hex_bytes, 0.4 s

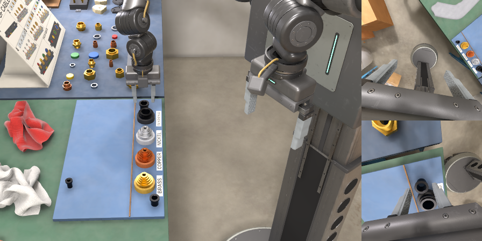R -106 961 1245, 0 100 0, 100 0 6, 49. L 180 555 648, 0 100 0, -60 0 80, 110. Camera 1020, 1 65 76, 100 -2 0

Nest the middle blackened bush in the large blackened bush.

8008008728008008008ED800800800800800800000
